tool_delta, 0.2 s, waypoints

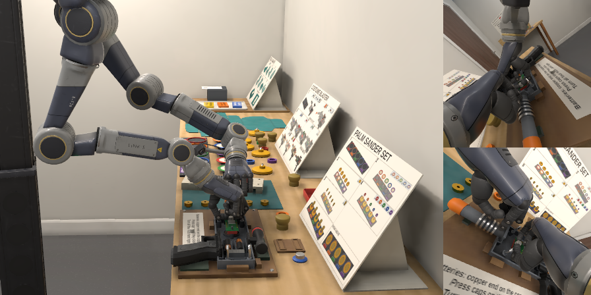R 29 588 1368, 8 100 0, 100 -8 4, 0, tips 18 38 105, 18 61 108, 7 43 71, -10 40 63, -21 39 57. L 36 568 1427, 2 92 -39, -3 39 92, 0, tips 21 -44 80, 17 -48 124, 6 -44 74, -10 -40 66, -22 -39 59. Base. Camera 614, 0 27 96, 100 -1 0

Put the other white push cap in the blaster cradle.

R500501501500500500500t503519488i505479486m500500498r500500499l500500498 L502507513498500500500t500500501i499499500m500500500r500500500l500500500 B500500500
